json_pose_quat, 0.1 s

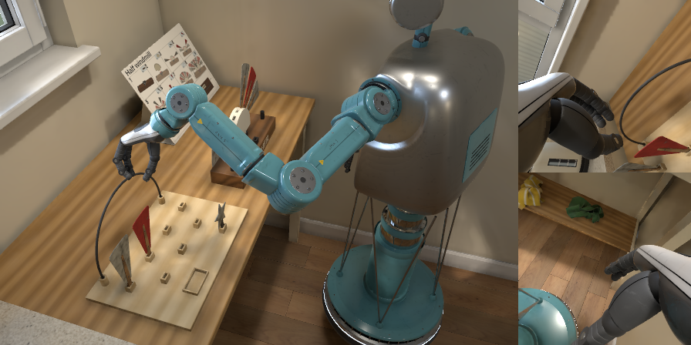R 223 -82 693, -36 19 -91, 92 26 -30, 96, tips 15 -12 123, 21 106 124, 4 106 125. L 366 712 1099, -7 32 -95, -86 -50 -10, 22, tips 15 -28 124, 21 -65 125, 4 -65 125. Base. Camera -353 1062 1736, 53 -55 -65, -73 -68 -2
{"right": {"position": [0.223, -0.082, 0.693], "rotation": [0.204, -0.608, -0.766, 0.036], "gripper": 0.096, "thumb": [0.015, -0.012, 0.123], "index": [0.021, 0.106, 0.124], "middle": [0.004, 0.106, 0.125]}, "left": {"position": [0.366, 0.712, 1.099], "rotation": [0.123, -0.859, 0.484, 0.111], "gripper": 0.022, "thumb": [0.015, -0.028, 0.124], "index": [0.021, -0.065, 0.125], "middle": [0.004, -0.065, 0.125]}, "base": [0.000, 0.000, 0.000]}

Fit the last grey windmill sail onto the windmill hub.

{"left": {"position": [0.344, 0.763, 1.084], "rotation": [0.128, -0.856, 0.487, 0.118], "gripper": 0.021}}
